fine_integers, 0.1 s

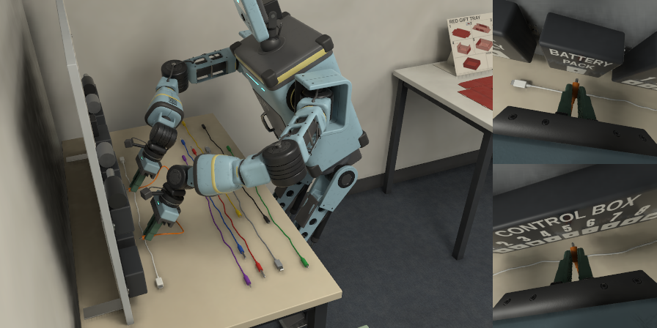R 624 57 84, 58 1 -82, 0 -100 -1, 12. L 625 317 82, 58 -1 -81, -1 -100 0, 12. Base. Camera 720 1458 1007, -28 -80 -53, -94 35 -3
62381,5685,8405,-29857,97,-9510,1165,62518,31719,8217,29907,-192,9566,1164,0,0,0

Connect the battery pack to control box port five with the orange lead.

62492,5666,8390,-29861,120,-9506,49,62605,31774,8220,29911,-173,9559,37,7,-2,-1
